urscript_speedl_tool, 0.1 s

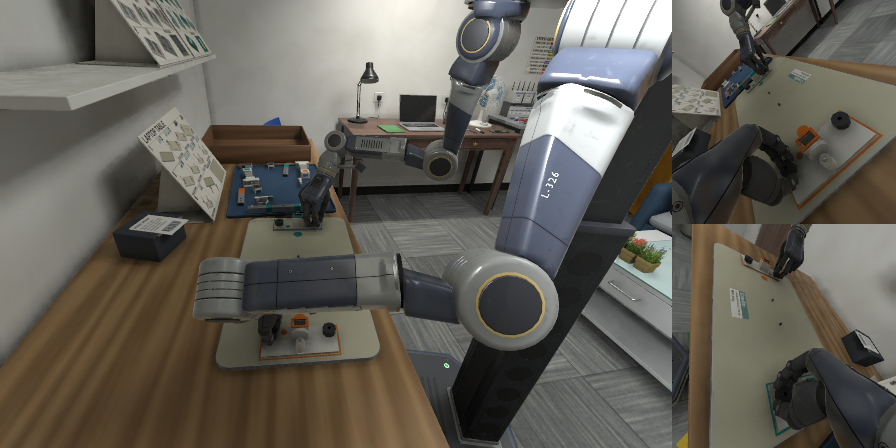R -31 467 807, 1 100 0, -56 1 -83, 14, tips 13 32 124, 25 57 125, 6 65 125, -10 43 56, -22 42 51. L -99 467 388, 0 100 0, -3 0 -100, 15, tips 19 -32 124, 24 -63 126, 6 -60 125, -10 -43 56, -22 -42 51. Base. Camera 1298, 3 51 86, 100 -5 0

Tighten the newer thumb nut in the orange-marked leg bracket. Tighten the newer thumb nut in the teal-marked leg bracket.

speedl(in_tool([0.000, 0.000, 0.000, 0.00, 0.00, 0.00]), a=5) # right
rq_move(255) # right
set_thumb([-0.074, -0.181, 0.072]) # right
set_index([0.018, 0.082, 0.031]) # right
set_middle([0.004, 0.116, 0.050]) # right
set_ring([0.000, 0.000, 0.000]) # right
set_little([0.000, 0.000, 0.000]) # right
speedl(in_tool([0.000, 0.000, 0.000, 0.00, 0.00, 0.00]), a=5) # left
rq_move(254) # left
set_thumb([0.000, 0.000, 0.000]) # left
set_index([0.000, 0.000, 0.000]) # left
set_middle([0.000, 0.000, 0.000]) # left
set_ring([0.000, 0.000, 0.000]) # left
set_little([0.000, 0.000, 0.000]) # left
set_base([0.000, 0.000, 0.00])
